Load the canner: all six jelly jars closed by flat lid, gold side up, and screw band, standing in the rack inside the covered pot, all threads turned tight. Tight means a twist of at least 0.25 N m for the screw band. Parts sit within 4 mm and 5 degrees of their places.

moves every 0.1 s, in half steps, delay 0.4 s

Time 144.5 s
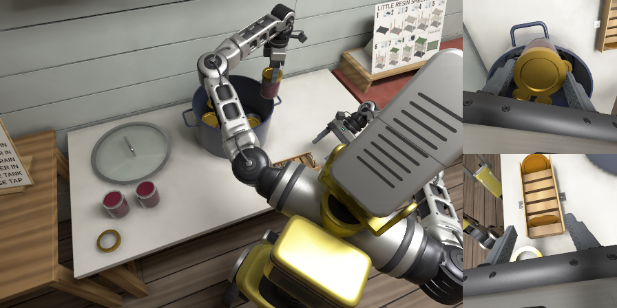C554 R585713404435571473462500593075e630663348 L533667461500600500518500402073e485626408

L433496535502424501500
L462496520500454500500
L485496508500480500500
hold
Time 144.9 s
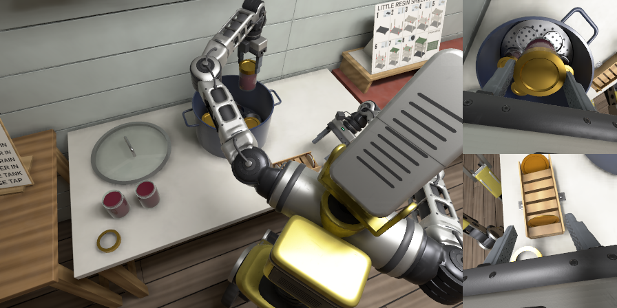C554 R585713405435571473462500593075e630663348 L514667470501600501578500438073e481627408

hold
L502496501500500500500
hold
hold
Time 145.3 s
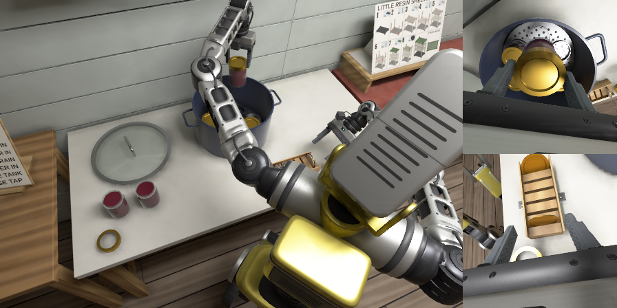C554 R585713405435571474462500593075e630663348 L506667474500600501594500465073e482628408

R498504499 L502506496
R494510499500502500500 L500522496501500503500
R485524495500504500500 L499552497501498503500
R477538492 L499582497e480524495
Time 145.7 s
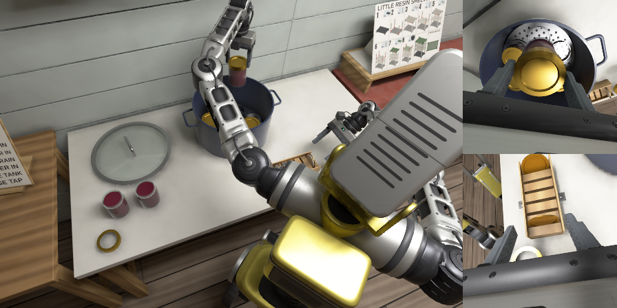C554 R585713405435571473462500593075e630663348 L506667475500600501594500465073e482628408

R474544490 L499604497e483530499
R472542489 L499610497e487532499
R481528493 L499606497
R491514496500500500486 L501594498
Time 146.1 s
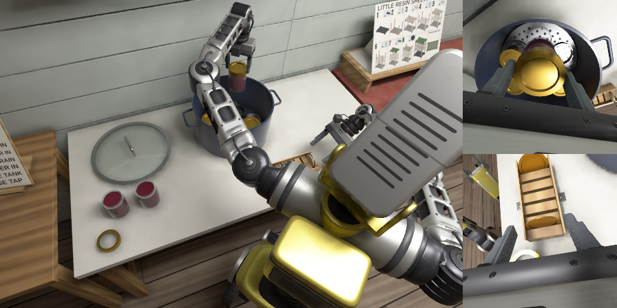C554 R582717404434571475464500593075e630665348 L506675474499600501594501465073e480630407

L500570500
R498504499 L500546500
L500532500
L500526500
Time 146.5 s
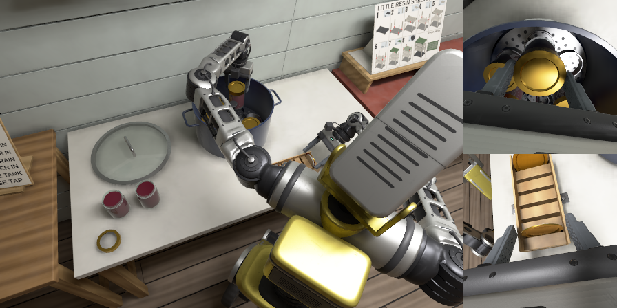C554 R577724402434571475464500593075e628669347 L506700474499600501594501466073e477637407

R500502500500500500496 L500518500
L500508500
hold
hold
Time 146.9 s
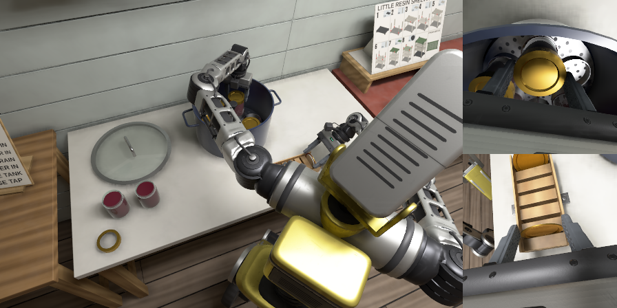C554 R577725402434571474464500593064e627670347 L506711474499600501594501465073e478641408

R500496500 L500504500500500500511
R500484500 L500502500
R500456500
R502430501502500501500 L498498499
R513416501509498500500 L499488497
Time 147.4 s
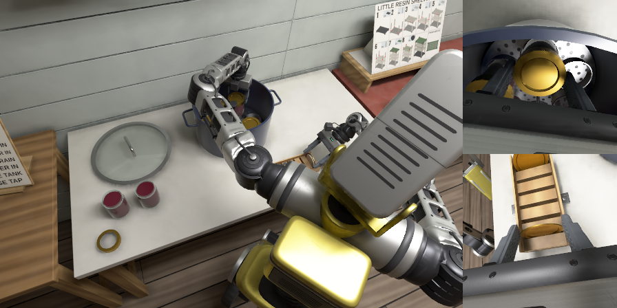C554 R577725402434571474464501593064e627669347 L506712474499600501594501465073e478642408

R529410505520496496500e556446489 L501474498
R558408509537490491500 L509450495
R582410514553482485500 L519432487500502500500
R595410518560478480500 L541422468500506500500
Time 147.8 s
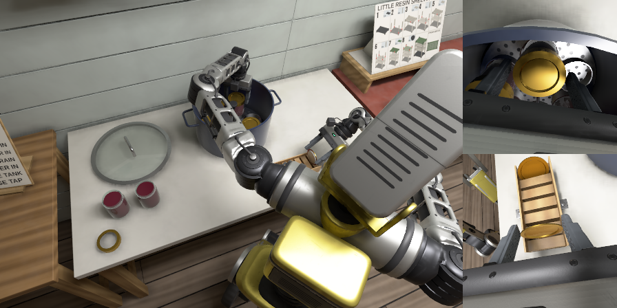C554 R578714402434571475464499593064e634664346 L506712474499600501594501465084e478642408

R601410521563474474500 L560422453500510500500
R603412520563472470500 L571436443499512502500
R604418518560472466500 L577456439497512501500
R603440520555474462500 L580480438498512499500e510482502
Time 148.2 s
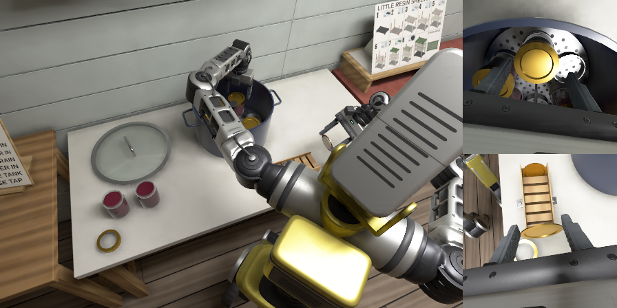C554 R592694405443582494454474585064e650650339 L509700472500600502593501464084e476638407

R603464520552474456500 L580494438498512499500
R603484520549472452500 L579500440498512499500
R606492519546474449500 L581500441498512499504
R604496518542476447500 L580500438498512499500
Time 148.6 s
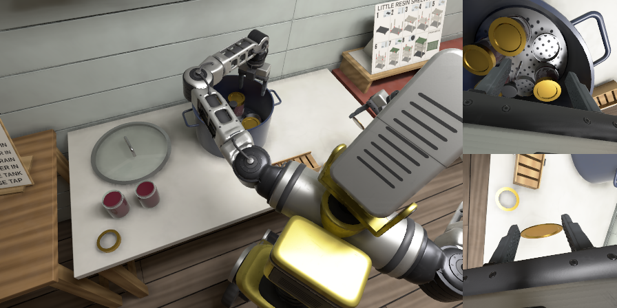C554 R614675409462589525430455555064e662640328 L525688459499600502590501456084e476634406

R599496515538476447500 L580500438498512499500
R580498513528482454500 L579502440500512500500
R558498509519490465500 L579502440500512500500e551482515
R531500505509494480500 L579500440498512499500e556478513
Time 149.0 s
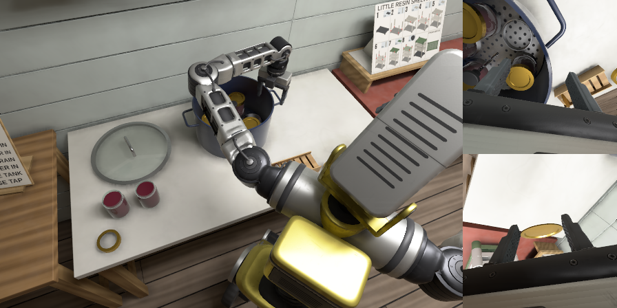C554 R635672412484586548409468527064e668639319 L540688447499600501586501449088e480632408

Re502496496 L579502440498512499500
R502500501 L580514438498514499500
L580530438498514499500
L579554440500512500500
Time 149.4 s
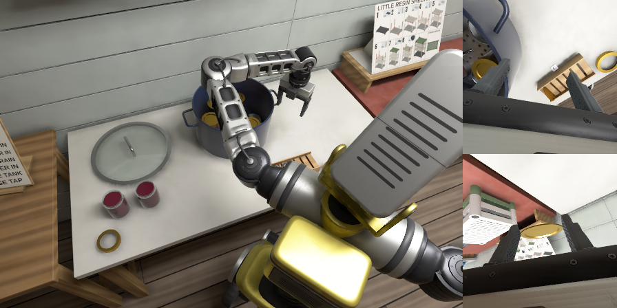C554 R653671415505575566400498509064e673640311 L560688432499600501580501441088e493628412

L579572440500512500500
L577584439499512497500
L577586439499512497500
L573582443500512500500
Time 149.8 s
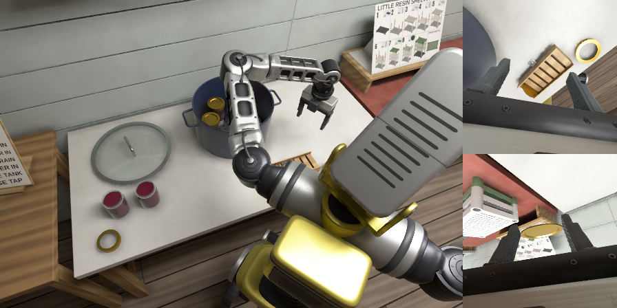C554 R654671415505575566400500508064e673639311 L577693418499600500574501433088e509628415

L565572451500510500500
L544548467501506498500
L523526484
L509510495501502498500
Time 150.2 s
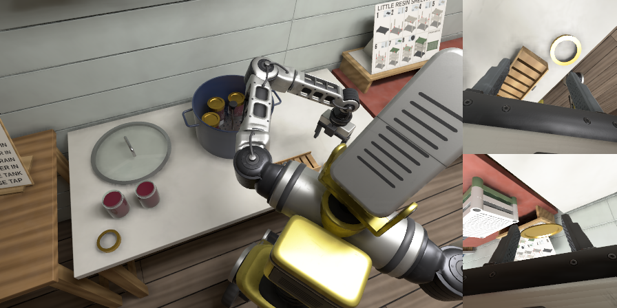C554 R654671415505575566400499508064e673639311 L592708406499600500569500427088e524634415

hold
hold
hold
hold
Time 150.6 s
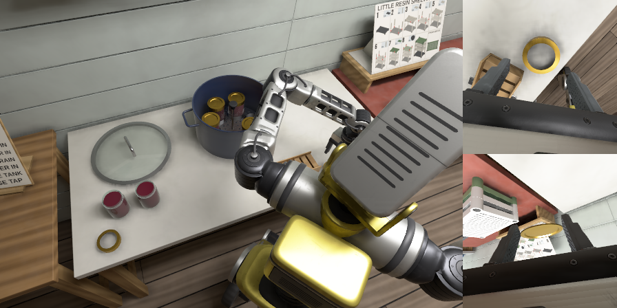C554 R654671415505575566400499508064e673639311 L602720399499600500565501424088e536641413

hold
L498504499
L498512499
L498532499
L500552500
L500562500
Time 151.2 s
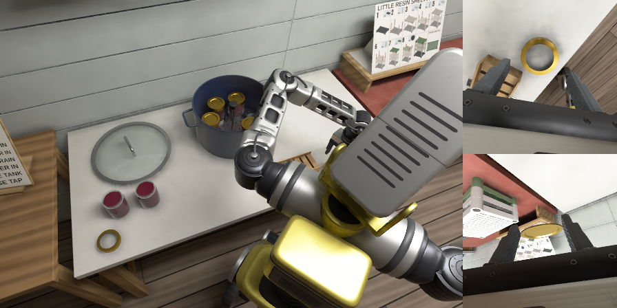C554 R654671415505575566400499508064e673639311 L603720398500600500564500423088e536641413

L500560500e513528495
Re500500500 L498542499
L500520500
L500508500
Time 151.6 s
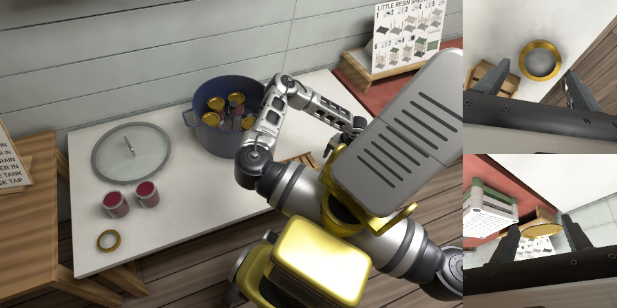C554 R654671415505575566400499508064e673639311 L603728398500600500564500423088e537645412

hold
hold
L500498500498500499480
hold
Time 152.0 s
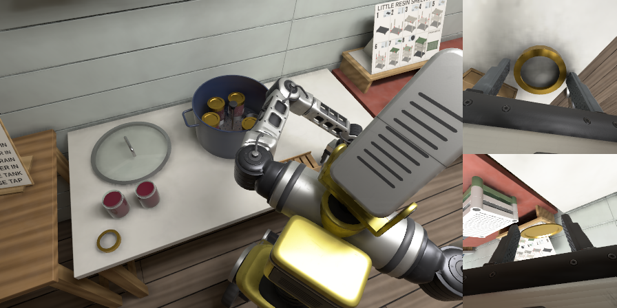C554 R653671415505575566400499508064e673639311 L602736398500600500564500423088e539649412

L500500500500500500500
hold
hold
hold
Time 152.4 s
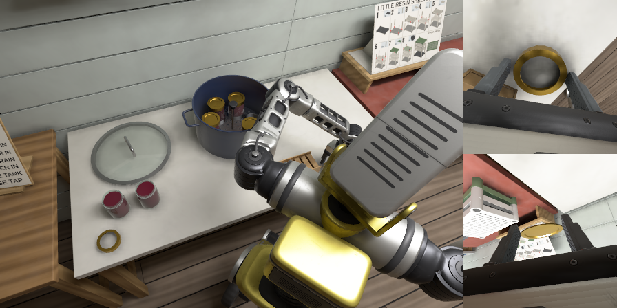C554 R654671415505575566400499508064e673640311 L602736398500600499564500423073e539649412

L500494500500500500490
L500482500
L500456500
L497432501500498500500
L489416510500488500500
L475410519500474500500
